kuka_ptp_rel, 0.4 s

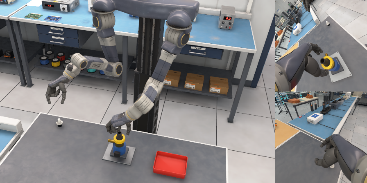R joints -61 12 69 115 -24 -71 62, 503 -266 244, 52 24 -82, 42 -91 0, 31, tips 15 15 124, 15 78 126, 6 44 74, -10 40 66, -22 39 60. L joints -24 29 33 82 22 -101 -77, 484 84 164, 0 0 -100, -23 97 0, 66, tips 15 -6 124, 24 -87 125, 6 -88 125, -10 -40 66, -21 -39 59. Torso joints 797. Base. Camera 1399 536 1167, -75 -30 -60, -40 92 4

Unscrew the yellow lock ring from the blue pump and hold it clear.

R: GRIP(31.0)
L: PTP_REL {A1 6.39, A2 4.73, A3 -5.79, A4 -16.21, A5 0.19, A6 -3.11, A7 -20.81}
L: GRIP(66.9)
